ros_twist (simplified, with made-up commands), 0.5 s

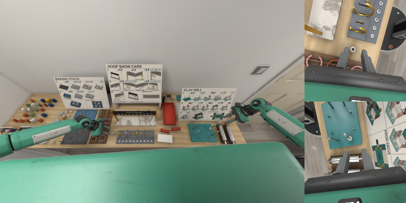R 413 -562 157, 4 41 -91, 100 -8 0, 30. L 404 304 85, 1 -41 -91, -100 -2 0, 30. Base. Camera 126 -6 836, 58 -4 -82, -6 -100 0

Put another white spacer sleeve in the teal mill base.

right_twist: {linear: {x: 0.000, y: 0.000, z: 0.000}, angular: {x: 0.00, y: 0.00, z: 0.00}}
right_gripper: {position: 0.030}
left_twist: {linear: {x: 0.002, y: -0.003, z: -0.033}, angular: {x: -0.02, y: 0.00, z: 0.00}}
left_gripper: {position: 0.036}
cmd_vel: {linear: {x: 0.000, y: 0.000}, angular: {z: 0.000}}
